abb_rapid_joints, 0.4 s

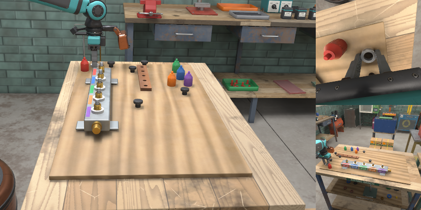R joints -26 3 106 0 72 22, 606 269 26, 0 0 -100, -7 100 0, 35. Camera 788 -1309 525, 5 92 -40, 100 -4 5
MoveAbsJ [-26.2,2.5,105.8,0.1,71.7,22.3], vmax, fine, tool0;
g_MoveTo 34.7;

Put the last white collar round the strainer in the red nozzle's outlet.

MoveAbsJ [-23.3,1.1,102.6,0.1,76.4,19.4], vmax, fine, tool0;
g_MoveTo 27.2;
